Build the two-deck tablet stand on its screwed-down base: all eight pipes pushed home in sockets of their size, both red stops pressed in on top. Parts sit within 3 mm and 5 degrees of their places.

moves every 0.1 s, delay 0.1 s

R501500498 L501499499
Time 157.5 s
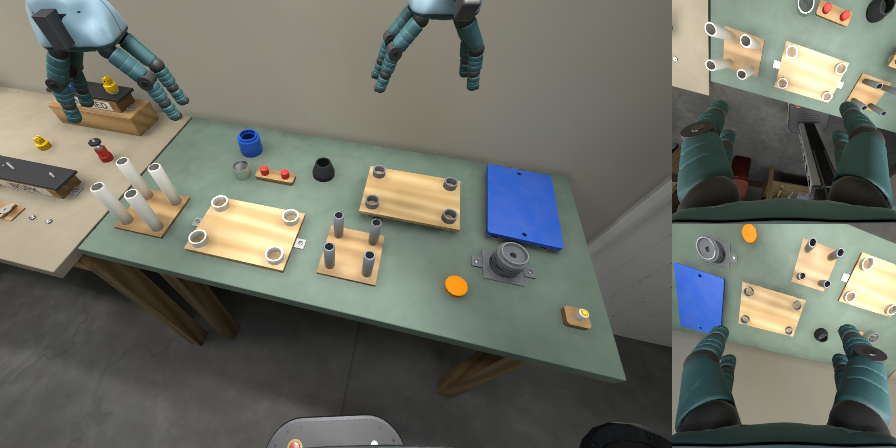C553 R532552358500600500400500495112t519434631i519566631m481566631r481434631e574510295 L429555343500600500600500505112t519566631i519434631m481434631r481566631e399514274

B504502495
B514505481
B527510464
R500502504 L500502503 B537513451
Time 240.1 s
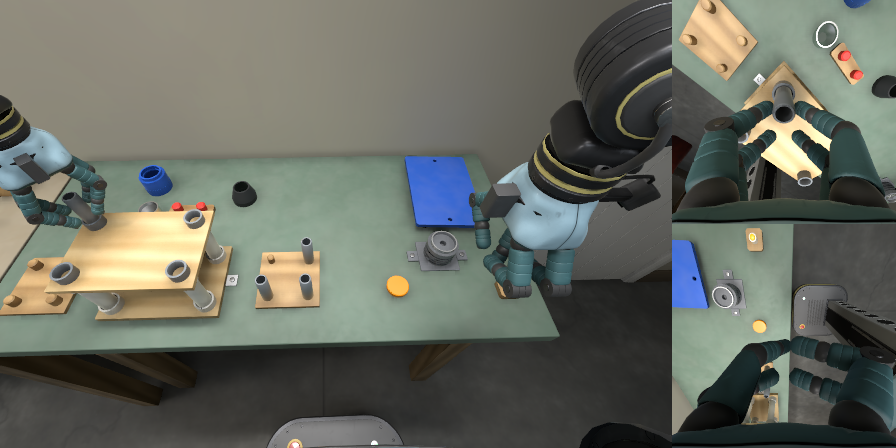C553 R548574295500600500505500400000t501501632i519513605m481513606r481487606e619529269 L401587323500600500567500574019t519517631i519482631m481484631r481517631e377543251

L486519512t500516500i500484500m500484500r500516500
L484521514t500525499i500474499m500474500r500526500
L485525513t500529499i500471499m500469500r500530500
L487527511
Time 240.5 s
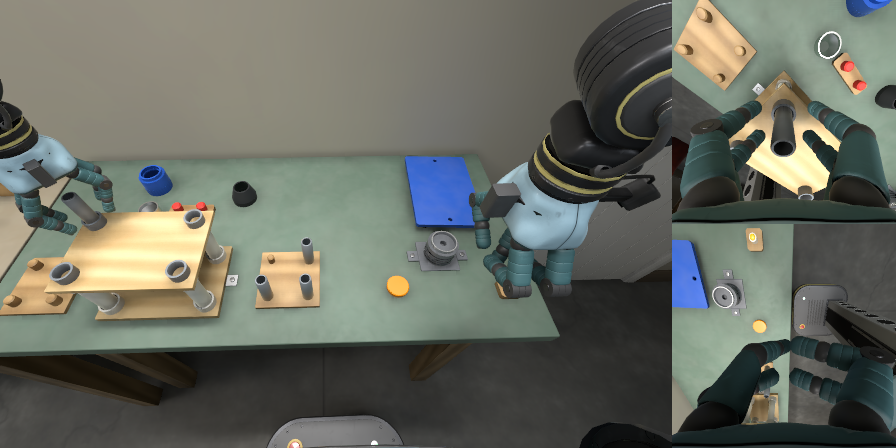C553 R548574295500600500505500400000t501501632i519513605m481513606r481487606e619529269 L397592326500600500567500574047t519532632i519469632m481470631r481530631e377544253

L492528507t500511500i500487500
L496526503
L500523500
L502519498
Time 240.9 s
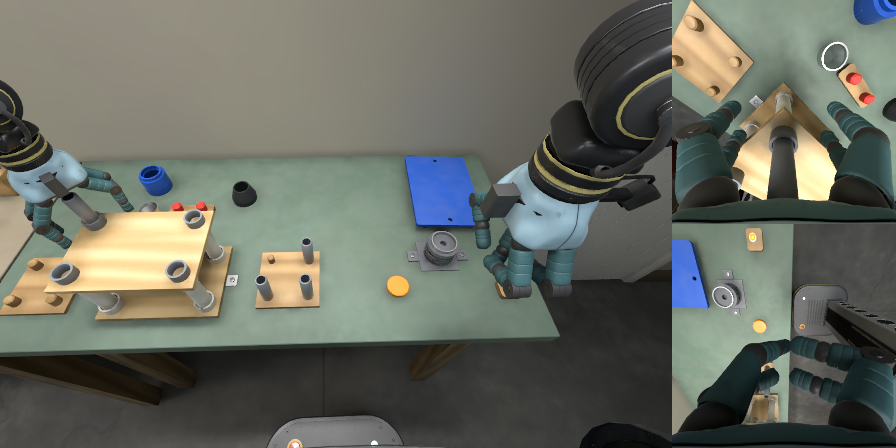C553 R548574295500600500505500400000t501501632i519513605m481513606r481487606e619529269 L394602330500600500567500574090t519553631i519447631m481447631r481552631e378546254

L503516497
L503514496
hold
hold
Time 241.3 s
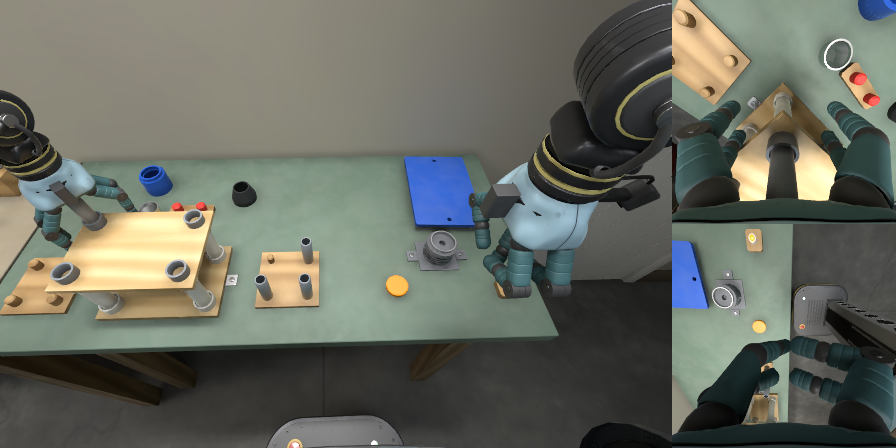C553 R548574295500600500505500400000t501501632i519513605m481513606r481487606e619529270 L394605330500600501567499574091t519553631i519446631m481447631r481552631e377547255

L500512498
hold
hold
L499500498m500501500
Re500500500 L499486498t500495500i500505500r500494500e499494498
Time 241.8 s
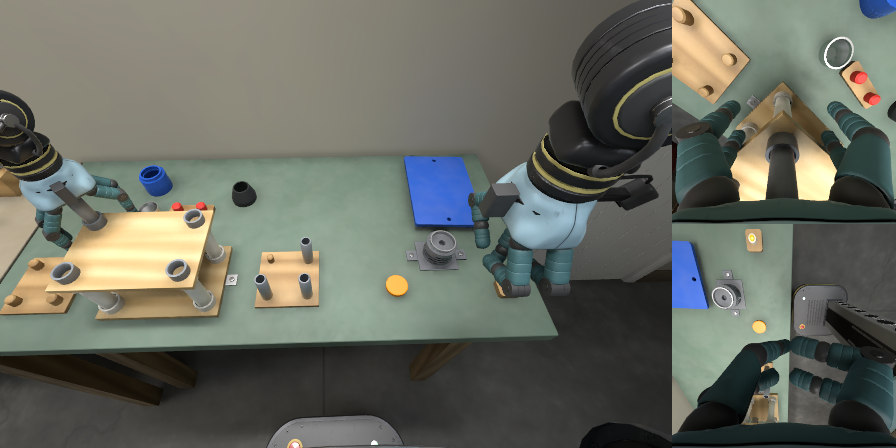C553 R548575296500600500505500400000t501501632i519513605m481513606r481487606e619529270 L394605330501600500567499574091t519553631i519446631m481446631r481552631e377547255

L500466498501498501500t500489500i500511500r500488500e500489499
L502446498501496501500t500489500i500511500r500488500
L510433495501491501500t500489500i500511500r500488500
L520433492500486500500t500489500i500511500r500504500
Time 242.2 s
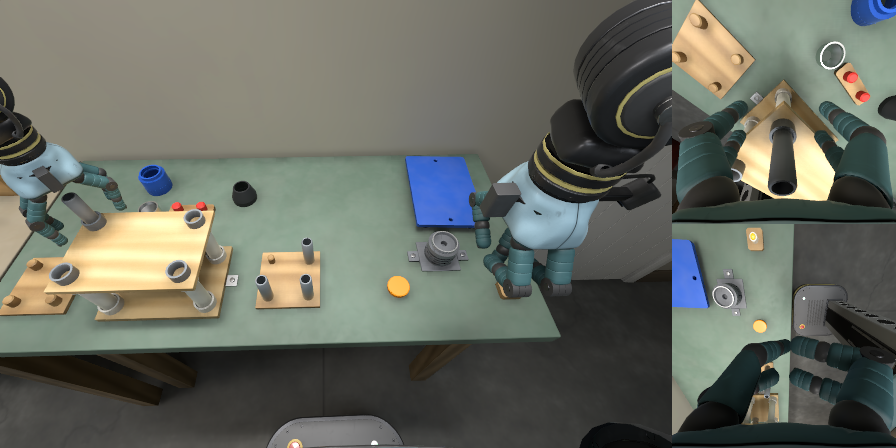C553 R548574295500600500505499400000t501501632i519513605m481513606r481487606e620529269 L395595329500600500565499576071t519543631i519456631m481447631r481543631e378544254

L536446488500482500500t500489500i500511500
L550464486499480500500t500488500i500511500r500508500
L561485482499481500500t500488500i500512500
L567502480499482500500t500495500i500511500
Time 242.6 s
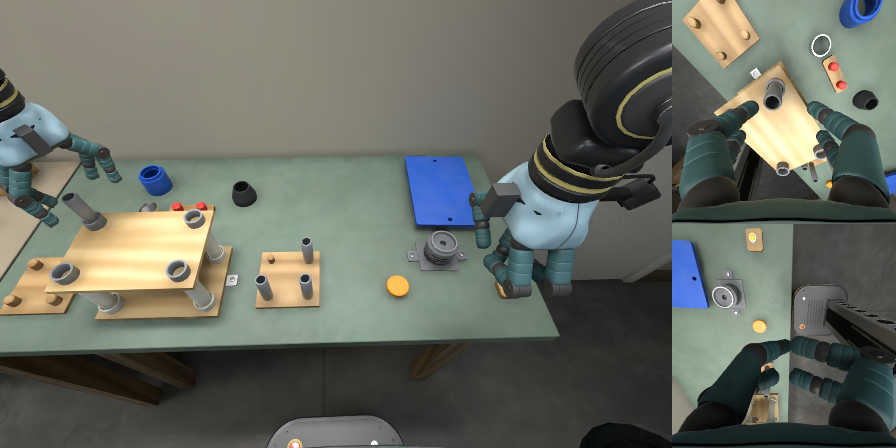C553 R548574295500600500505500400000t501501632i519513605m481513606r481487606e619529269 L405579326500600501550499587046t519530631i519467632m481447631r481547631e378541255

L570513479500484500500t500495500i500506500
L570519479500485499500t500498499i500502499m500502500r500499500e509498519
L570522479499485499500t500495499i500505498m500508501r500493500e512497524
L570523479499485499500t500498500i500503500m500505500r500496500
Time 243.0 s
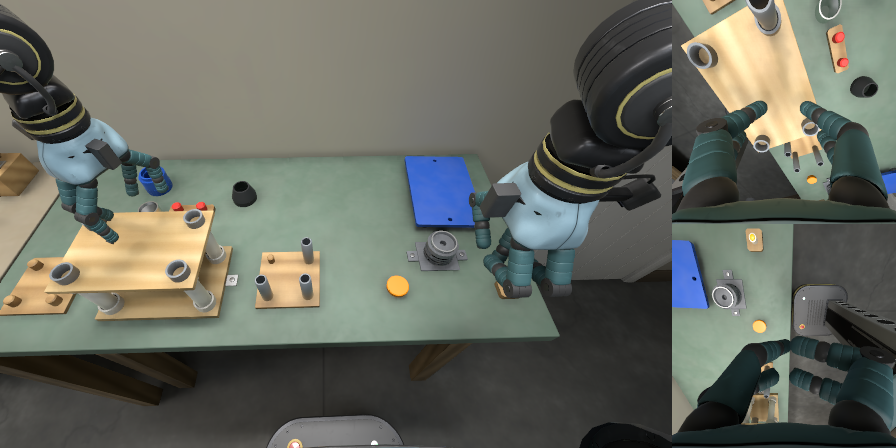C553 R548574295500600500505500400000t501501632i519513605m481513606r481487606e619529269 L424582321499600501536499593033t519524631i519475631m481447631r481548631e380540260

L570523478499485499500i500502500m500512500r500489500
L570523478500486499500m500511500r500489500
L570524478500487499500m500512500r500489500
L569526479500487498500m500512500r500488500
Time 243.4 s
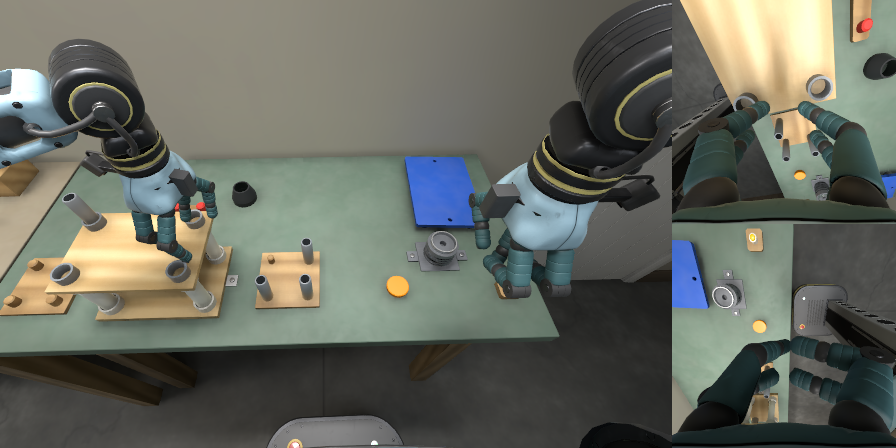C553 R548574295500600500505500400000t501501632i519513605m481513606r481487606e619529269 L447590315499600500519500598028t519522631i519478631m481459631r481537631e385540269

L566531480500486498500m500512500r500488500e535504539
L560536481500485499500m500512500r500493500
L547537485500486499500m500507500r500494500
L532535489500487499500m500506500
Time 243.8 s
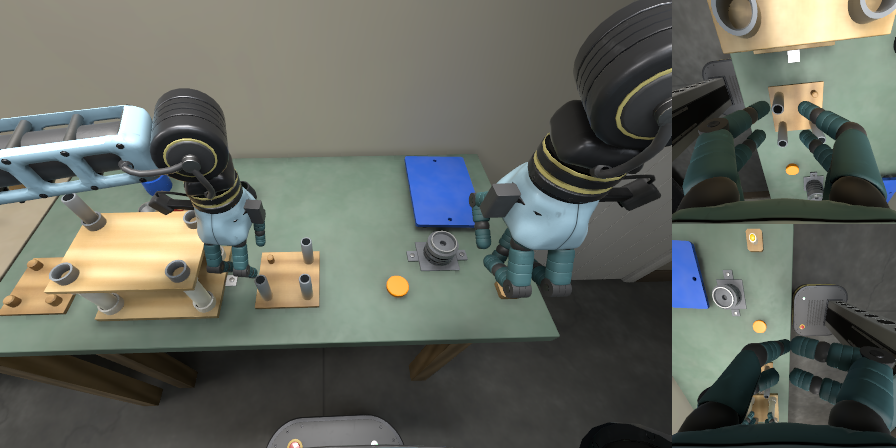C553 R548574295500600500505500400000t501501632i519513605m481513606r481487606e619529269 L467599310499600501505500600028t519522631i519478631m481472631r481526631e395540281

L518525493m500504500
hold
L502506497500498499500
L500502498
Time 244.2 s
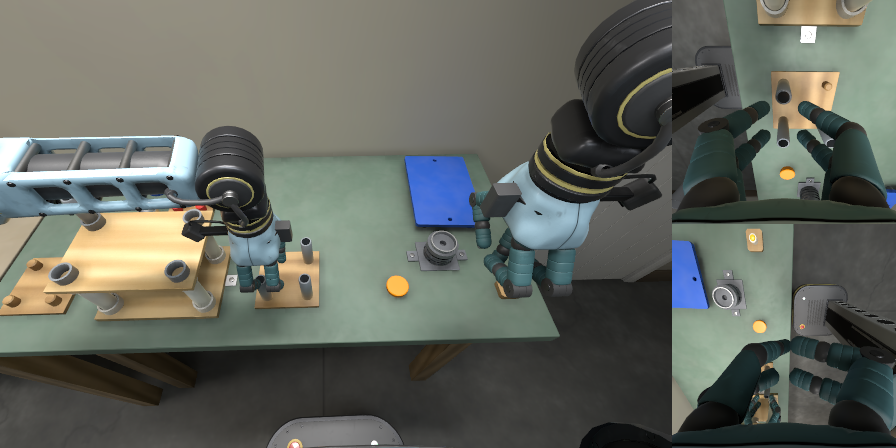C553 R548574295500600500505500400000t501501632i519513605m481513606r481487606e619529269 L473607308499600500496500600028t519522631i519478631m481477631r481523631e400543286

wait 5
L499500499
hold
hold
L498510499
L498520500
